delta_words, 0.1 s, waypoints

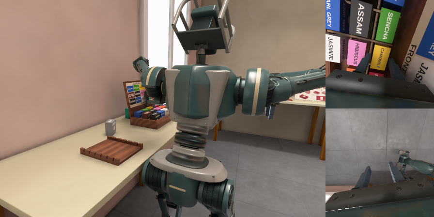R 612 254 998, 1 100 0, -22 0 -98, 51. L -92 303 1409, -8 99 -12, -90 -2 43, 52. Base. Camera 405, 0 22 98, 100 -2 0

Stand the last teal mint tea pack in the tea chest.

R near 1 tipaway 1 ccw 1 L up 43 near 4 tipaway 0 open 7 B500500500
